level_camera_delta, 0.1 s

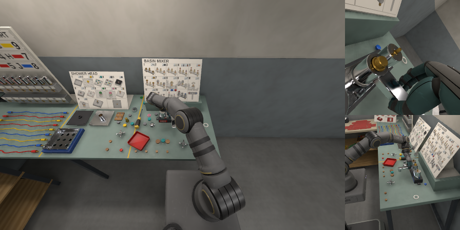R 7 631 505, 8 99 -9, 99 -7 7, 22, tips 13 22 104, 19 57 105, 5 57 105. Base. Head 0 50. Camera 1527, 0 77 64, 100 0 0

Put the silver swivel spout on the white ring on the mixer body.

R500501500500500500487t499500500i500500501m499500500 B500500500
